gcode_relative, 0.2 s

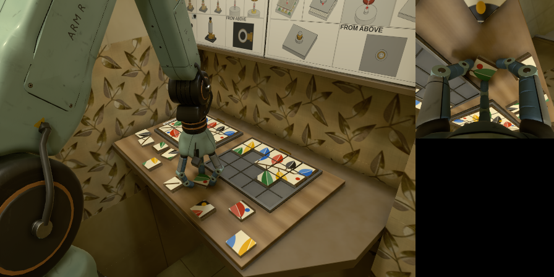R 388 76 829, 0 0 -100, -8 100 0, 48, tips 0 -31 148, 28 16 147, -29 16 147. Base. Camera -68 -288 1294, 70 50 -51, 54 -84 -9

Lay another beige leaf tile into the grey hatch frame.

G91 G1 X0.0 Y0.0 Z0.0 A0.0 B0.0 C0.0 S33.1
M100 (thumb) 0.0 0.6 -2.3
M100 (index) -4.6 -2.2 -2.7
M100 (middle) 4.1 -2.5 -2.7
